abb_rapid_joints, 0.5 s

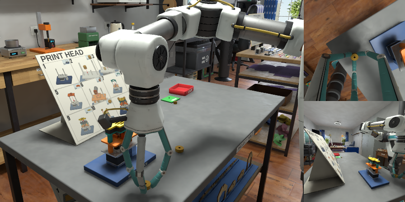R joints 107 -17 -97 86 -78 81 -26, 307 277 33, 0 0 -100, 59 -80 0, 19, tips 0 -15 198, 14 8 199, -15 8 199. Torso joints 279. Base. Camera -46 624 415, 65 -68 -34, -72 -69 0
MoveAbsJ [107.4,-16.6,-97.1,85.8,-78.1,80.8,-25.7], vmax, fine, tool0;
g_MoveTo 19.1;
Set_thumb [0.0,-14.9,198.2];
Set_index [14.4,8.0,198.8];
Set_middle [-14.5,7.9,199.3];
Set_torso [279.3];
Set_base [0.0,0.0,0.0];

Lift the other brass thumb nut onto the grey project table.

MoveAbsJ [105.9,-17.2,-99.1,86.1,-79.3,79.0,-20.3], vmax, fine, tool0;
g_MoveTo 4.3;
Set_thumb [0.0,-0.5,193.6];
Set_index [-6.0,-1.6,190.8];
Set_middle [6.8,-4.8,190.2];
Set_base [0.0,-0.1,0.0];
